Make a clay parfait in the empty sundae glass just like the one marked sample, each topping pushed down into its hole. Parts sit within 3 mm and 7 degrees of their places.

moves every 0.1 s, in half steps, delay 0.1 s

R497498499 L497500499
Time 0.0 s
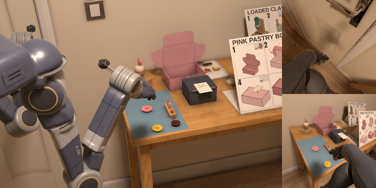C531 R479657504470589534564492576096t515488623i521606624m504606625r487607622l472604602e443676437 L384666583549579537587460470096t515512623i521394624m504394625r487393622l472396602e387663494

Lm500502500
Li498500500m500519499r500511501l500502501
L499498498i496500500m500544485r500542494l502524507
R499500498 Li495500500m502556462r502564467l506554496
Li496500500m502543456r503553447l507562468
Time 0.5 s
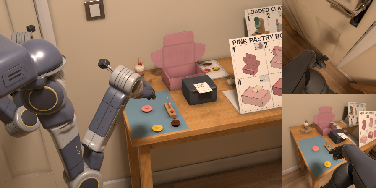C531 R479657504470589534564492576096t515488623i521606624m504606625r487607622l472604602e443676437 L384666583549579537587460470087t515512623i518395624m504426618r487420621l473409608e387663494

Lm502519467r502525453l504540454
Lm501505486r501504475l502513464
Lm500501493
Lt500499500i500503501m500500496r500500497l501499494
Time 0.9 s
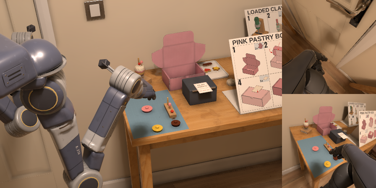C531 R479657504470589534564492576096t515488623i521606624m504606625r487607622l472604602e443676437 L384666583549579537587460470072t515512623i515395624m506456578r490460568l478461564e387663494

L499500498501502502500t500491501i500514501
L501500497502506504500t500488501i500516499
L506502495501512506500t500486500i500514496m500500499l500500499
L513502489503520510500t500488494i500512485
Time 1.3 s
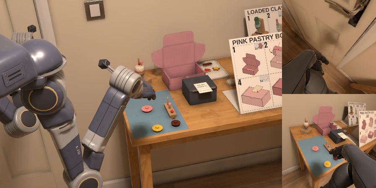C531 R479658504470589534564492576096t515488623i521606624m504606625r487607622l472604602e443676437 L385666583548580536587462467055t515503624i515410624m506456575r490460566l479461560e387664493

L516504488503528516500t500487487i501512484
L518504487504530518500t501488484i501510488
L520504486504532518500t501489487i501510495
L520504486504532518500t501487493i501510499
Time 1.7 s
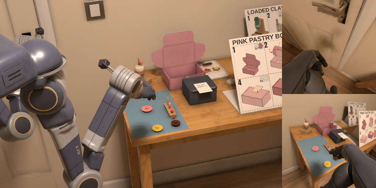C531 R479657504470589534564492576096t515488623i521606624m504606625r487607622l472604602e443676437 L389667580545584529582473449031t516486611i516424608m506456574r490460566l478461560e382667491

L520504486504532518500
L521504488504532518500t501489499i501505500
L518506487504532518500t500498500i500501499
L520506486504532518500t500498498i501507497m500500498r500499498l501500498
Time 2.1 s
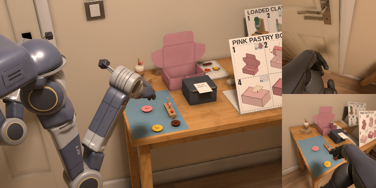C531 R479657504470589534564492576096t515488623i521606624m504606625r487607622l472604602e443676437 L393669577539589521570486430014t517473606i518433608m506456574r490460566l478461560e376670489

L520504486504530518500t500501500i500502500m500500501r500499500l501500500
L522504485504532518500t500498500m500500501
L522504485504532518500t500499501i500500501m500500501r500500501
L520504486504532518500t501492498i501508497m500500498r500500498l500500498
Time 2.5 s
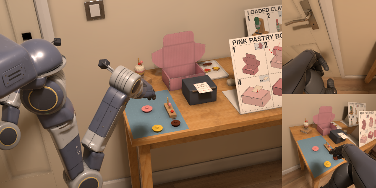C531 R479657504470589534564492576096t515488623i521606624m504606625r487607622l472604602e443676437 L398670573531594516552497415012t517473606i518435607m506456574r490459566l479461560e370672489

L520506486504532518500t501499500i500500501m501500500r500501500l500500499
L520506486504532518500t501496499i501503499m500500499r500500499l500500499
L522504485504530518500t500502501i499495502m500500501r500500501l500500501
L522504485504530518500
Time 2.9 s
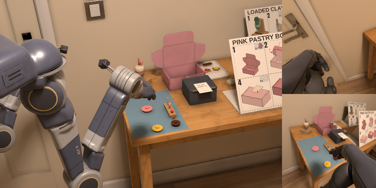C531 R479657504470589534564492576096t515488623i521606624m504606625r487607622l472604602e443676437 L402671570521597513530506405006t518469605i518438607m507457573r490460565l479461559e366674489

L522506485504532518500i499497501m500500501r500500501
L521506483504532518500
R497498499 L521506483504532518500
L520504486504532518500
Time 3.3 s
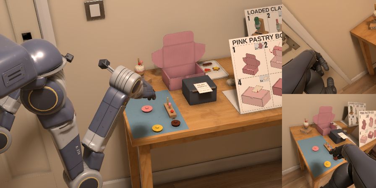C531 R479658504470589534564492576096t515488623i521606624m504606625r487607622l472604602e443676437 L406673567510599512505512401009t518470606i518435608m506457574r490460566l479461560e363675489

L520504486504532518500
L519506484504532518500
L521506483504532518500
L521506483504530518500
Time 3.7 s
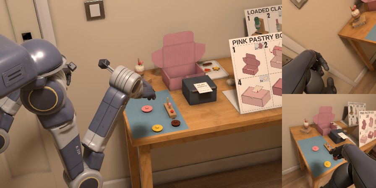C531 R479657504470589534564492576096t515488623i521606624m504606625r487607622l472604602e443676437 L411674564499599515479514403009t518470606i518435608m506457574r490460566l479461560e361675489

L521506483504530518500
L521506483504532518500
L521506483504532518500e505498496
L519506484504532518500
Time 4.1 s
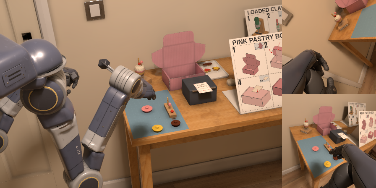C531 R479657504470589534564492576096t515488623i521606624m504606625r487607622l472604602e443676437 L415676561489597520455513412009t518470606i518435608m506457574r490460566l479461560e360675489

L519504484503530516500
L517504485503528516500
L514504489502522513500
L508502494502514508500
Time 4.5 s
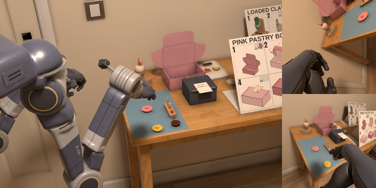C531 R479657504470589534564492576096t515488623i521606624m504606625r487607622l472604602e443676437 L419677558482595525436508424009t518470606i518435608m506457574r490460566l479461560e361675489

L503500496
L499500498500502500500
hold
L497500499
hold
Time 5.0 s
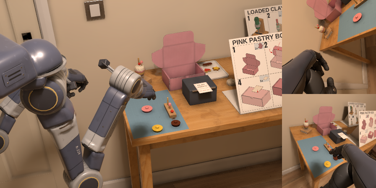C531 R479657504470589534564492576096t515488623i521606624m504606625r487607622l472604602e443676437 L420677557480594527432507427009t518470606i518435608m506457574r490460566l479461560e361675489

B501501498
B503504491
B507508482
B510512473
B514515465
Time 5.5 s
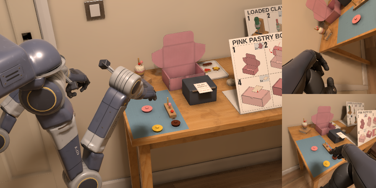C531 R480657503471589535566492575096t515488623i521606624m504606625r487607622l472604602e442676437 L423677558481594527430507429009t518470606i518435608m506457574r490460566l479461560e361675491

B517518458
B520521450
B522524443
B525527436
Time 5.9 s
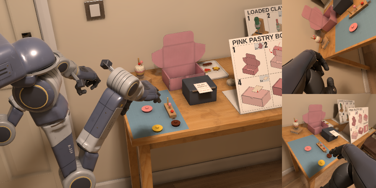C531 R484657500476589538575492566096t515488623i521606624m504606625r487607622l472604602e438676439 L434677562485594529422507438009t518470606i518435608m506457574r490460566l479461560e365675503

B527529431
B529530427
B531532424
B532533421
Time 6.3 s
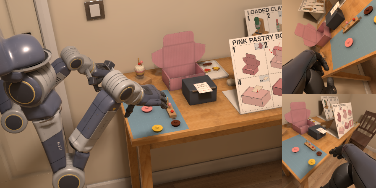C531 R488657494484589542587492549096t515488623i521606624m504606625r487607622l472604602e432676443 L452677564491594532411507455009t518470606i518435608m506457574r490460566l479461560e373675521

B533533419
B533533418
B533534418
B532534419
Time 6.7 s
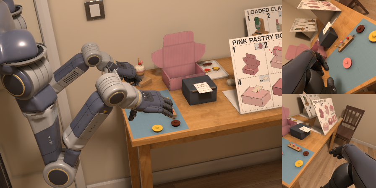C531 R493657486495589545596492526096t515488623i521606624m504606625r487607622l472604602e426676450 L475677563499594533403507478009t518470606i518435608m506457574r490460566l479461560e387675540

B532532422
B530531425
B528530429
B526528434
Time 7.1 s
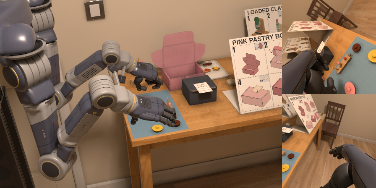C531 R495657477506589545600492503096t515488623i521606624m504606625r487607622l472604602e421676458 L496677556507594532400507502009t518470606i518435608m506457574r490460566l479461560e405675554

B524525440
L497498499 B522522446
B519520453
B515517461
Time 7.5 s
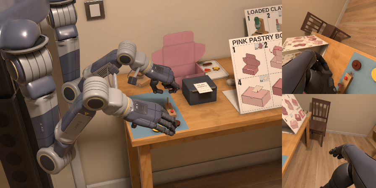C531 R495657470514589543598492484096t515488623i521606624m504606625r487607622l472604602e419676465 L511677547513594530402507521009t518470606i518435608m506457574r490460566l479461560e421675562

B511513469
B508509478
B505506486
hold
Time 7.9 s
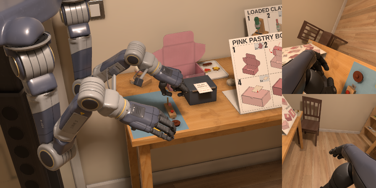C531 R495657466518589541596492475096t515488623i521606624m504606625r487607622l472604602e418676469 L518677541516594529405507530009t518470606i518435608m506457574r490460566l479461560e430675565

hold
hold
hold
hold
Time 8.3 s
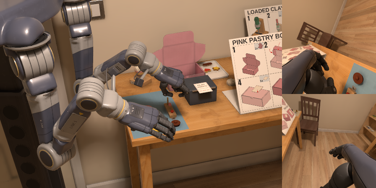C531 R494657465519589541596492474096t515488623i521606624m504606625r487607622l472604602e418676469 L518677540516594529405507531009t518470606i518435608m506457574r490460566l479461560e431675566

hold
L498502501500502500500
L496508500500504500500
L495528498500506500500
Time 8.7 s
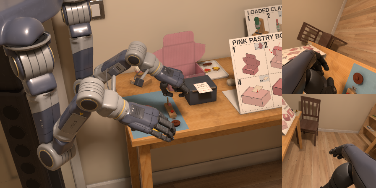C531 R495657465518589541596492474096t515488623i521606624m504606625r487607622l472604602e418676469 L518677540516594529405507531009t518470606i518435608m506457574r490460566l479461560e431675566

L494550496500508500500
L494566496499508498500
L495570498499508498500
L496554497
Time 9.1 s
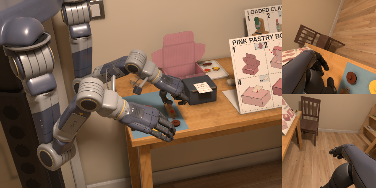C531 R495657465518589541596492474096t515488623i521606624m504606625r487607622l472604602e418676469 L517687539518594528407507536009t518470606i518435608m506457574r490460566l479461560e428677574

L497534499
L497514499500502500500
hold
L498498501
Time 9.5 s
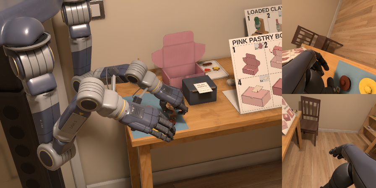C531 R495657465518589541596492474096t515488623i521606624m504606625r487607622l472604602e418676469 L517696539518594528408507539009t518470606i518435608m506457574r490460566l479461560e426677580

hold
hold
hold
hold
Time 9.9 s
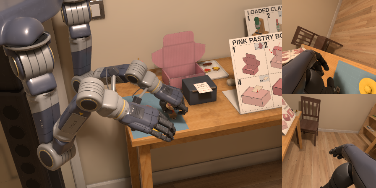C531 R495657465518589541596492474096t515488623i521606624m504606625r487607622l472604602e418676469 L517696539519594528408507539009t518470606i518435608m506457574r490460566l479461560e426677580

hold
L498498501
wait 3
L489492505
L478488509498502501500
L456488515498506501500
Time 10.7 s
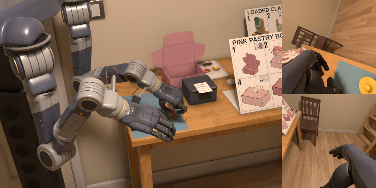C531 R495657465518589541596492474096t515488623i521606624m504606625r487607622l472604602e418676469 L516695539519594528408507539009t518470606i518435608m506457574r490460566l479461560e426677580

L434492521500508500500
L425502525500510500500
L429512523501508502500
L448516516501506502500
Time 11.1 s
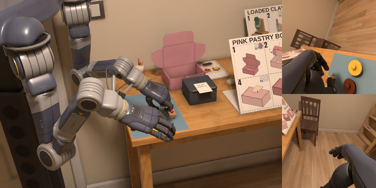C531 R494657465518589541596492474096t515488623i521606624m504606625r487607622l472604602e418676469 L502694544520594526411507545009t518470606i518435608m506457574r490460566l479461560e422676596

L471514509
L487508504500502500500
hold
hold
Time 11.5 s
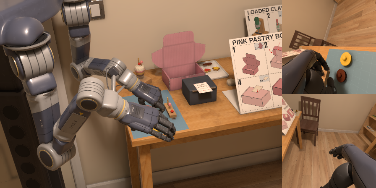C531 R495657465518589541596492474096t515488623i521606624m504606625r487607622l472604602e419676469 L497697546521594526412506547009t518470606i518435608m506457574r490460566l479461560e421673606

hold
L500512500e506500504
L500526500e506498508
L499534498501500502500e502496508
L499536498
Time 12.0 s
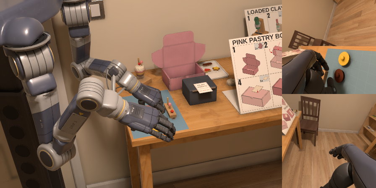C531 R495657465519589541596492474096t515488623i521606624m504606625r487607622l472604602e419677469 L497700545520594526412506547009t518470606i518435608m506457574r490460566l479461560e421673608

L499530498
L498520501
L498510501
hold
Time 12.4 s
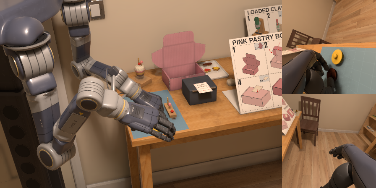C531 R495657465518589541596492474096t515488623i521606624m504606625r487607622l472604602e418676469 L497706545520594526412505547009t518470606i518435608m506457574r490460566l479461560e421672609

hold
L498502501t500501501
L498504501
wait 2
L498502501
L498500501t501497501i501504500
Lt501496501i501505500
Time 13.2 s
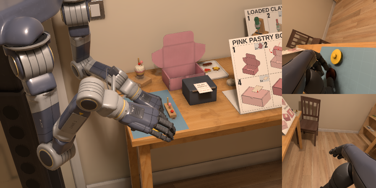C531 R495657465518589541596492474096t515488623i521606624m504606625r487607622l472604602e418676469 L497706545520595526412505547009t517470606i518435608m506457574r490460566l479461560e421672609

hold
Lt500497500i500505500
Li500505500
Li499500500
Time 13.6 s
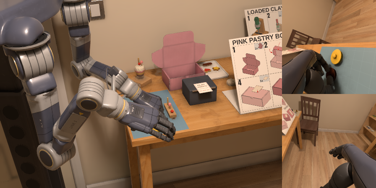C531 R495657465518589541596492474096t515488623i521606624m504606625r487607622l472604602e418676469 L497706545520595526412505547002t518466606i518441608m506457574r490460566l479461560e421672609

Lt500501500i500501500
Lt500500499i500502499m500500499r500500499l500500499
Lt501499499i501504499m500500497r500500497l500500497
Li501504498l501500497
Lt501497499m500500497r500500497
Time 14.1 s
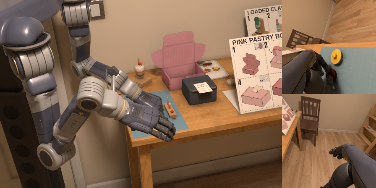C531 R495657465518589541596492474096t515488623i521606624m504606625r487607622l472604602e418676469 L497706545520594526412505547002t518466606i519442607m506457572r490460564l478461558e421672609

Lt500497499i500504499m500500497r500500497l501499498
Lm500500497l500500498
Lm500500497r500500497l500500498
Li501504498m500500497r500500497l500500498
hold
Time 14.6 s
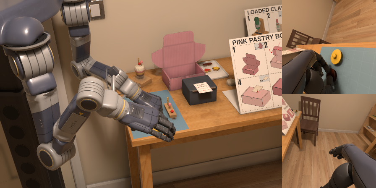C531 R495657465518589541596492474096t515488623i521606624m504606625r487607622l472604602e418676469 L497706545520594526412505547002t517466606i518443608m507456567r490460560l479460554e421672609

Lm500500497r500499498l500499498
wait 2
L498492501m500499499r499498499
L498484501
L496484502500502500500
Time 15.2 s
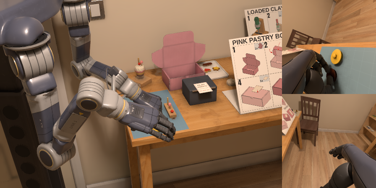C531 R495657465518589541596492474096t515488623i521606624m504606625r487607622l472604602e418676469 L497706545520594526412505547002t518466606i519443608m507456564r490459558l478459552e421672609

L491490504500506500500m500500501
L477506513499514498500t500498499i500502499m500500502r500500501l500500501
L460520524499522498500m500500503r500501502
L444528545500528500500l501500502
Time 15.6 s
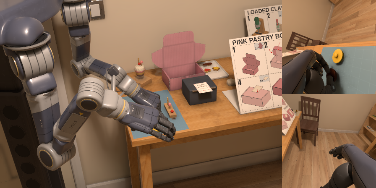C531 R495657465518589541596492474096t515488623i521606624m504606625r487607622l472604602e418676469 L495705546521594525415506552002t518466606i519443608m507456565r490458557l478459552e420671613

L431528564500528500500r500501502e478414620
L427532584501520502500e466398614
L429534597502512504500e451390592
L499500503500500500500i501505500m500501501
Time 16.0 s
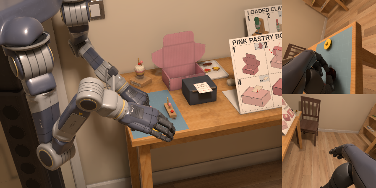C531 R494657465519589541596492474096t515488623i521606624m504606625r487607622l472604602e418676469 L483707556527594518426508567002t517464604i518440607m507456567r490459560l479459554e416655635

hold
hold
hold
L500502504
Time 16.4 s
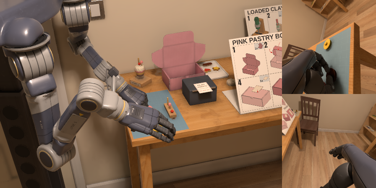C531 R495658465518589541596492474096t515488623i521606624m504606625r487607622l472604602e419676469 L482706556527595518426508567001t517465605i519442607m507457568r490459560l479459554e416655635

hold
L504498503t501497499i500504499m500499499r500499499l500500499
L508488498500498500500m500499498
L516472492500496500500t500496498i500504498r500499498l500500498
L522456485503494501500m500500498
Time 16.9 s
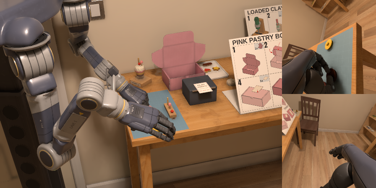C531 R495657465518589541596492474096t515488623i521606624m504606625r487607622l472604602e419677469 L484705555526595519425508566002t518466606i518443608m507456566r490458559l478459554e416656635

L531448481503492501500
L535448481503492501500r500500499
L547452491503488501500e519548429
L561458502503484501500e518550413
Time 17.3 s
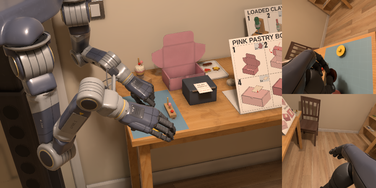C531 R495657465518589541596492474096t515488623i521606624m504606625r487607622l472604602e419676469 L491694552525594522422506562002t517466606i518443608m507456565r490458558l478459552e419664625

L575468513502480499500
L586476523500478500500
L586482525500478500500
L578486524500478500500
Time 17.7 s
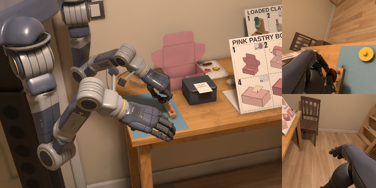C531 R495657465519589541596492474096t515488623i521606624m504606625r487607622l472604602e419676469 L508688555520595525413505549002t517466606i518443608m507456565r490458558l478459552e422675602

L561490520502482499500
L540492514501490497500
L520494508501494497500
hold
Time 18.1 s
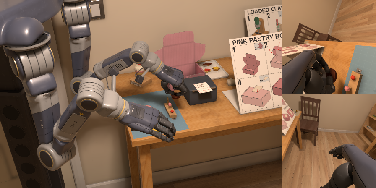C531 R495657465518589541596492474096t515488623i521606624m504606625r487607622l472604602e418676469 L520686558517595528408505540002t517466606i518443608m507456565r490458558l478459552e425677578

L499498503
hold
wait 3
L499500498
hold
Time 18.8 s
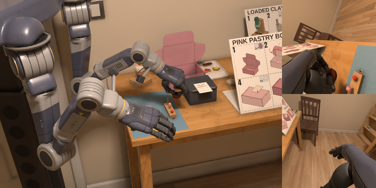C531 R495657465518589541596492474096t515488623i521606624m504606625r487607622l472604602e418676469 L520686558517594528408505539002t517466606i518443608m507456565r490458558l478459552e426677577

hold
hold
B496498501
B485492505
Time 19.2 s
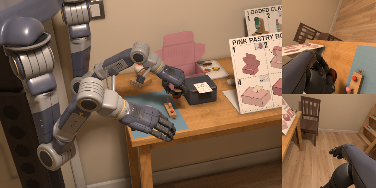C531 R495657465518589541596492474096t515488623i521606624m504606625r487607622l472604602e418676469 L520686558517594528408505539002t517466606i518443608m507456565r490458558l478459552e426677577

R494498501 B471484510
B460478514
B454475516
B454475516
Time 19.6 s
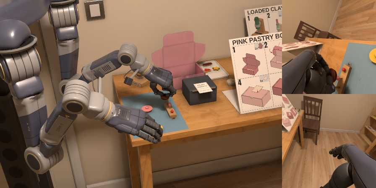C531 R482657463517589542597492477096t515488623i521606624m504606625r487607622l472604602e408677465 L505686557516595528407505536002t517466606i518443608m507456565r490458558l478459552e413677574

B461478514
B473485511
B487493505
hold
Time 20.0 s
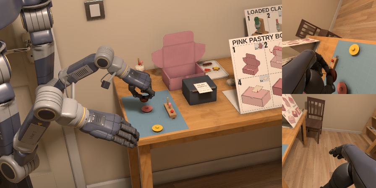C531 R468657459516589543598492481096t515488623i521606624m504606625r487607622l472604602e393676459 L487685554516594530405506532002t517466606i518443608m507456565r490458558l478459552e393677566

hold
hold
hold
hold
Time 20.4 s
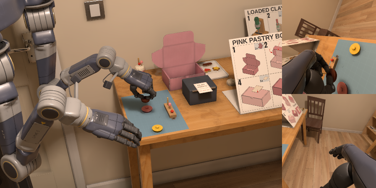C531 R470658460515589542598492481096t515488623i521606624m504606625r487607622l472604602e393676458 L489686555515595529405505532002t517466606i518443608m507456565r490458558l478459552e393677566

hold
hold
hold
L497496512
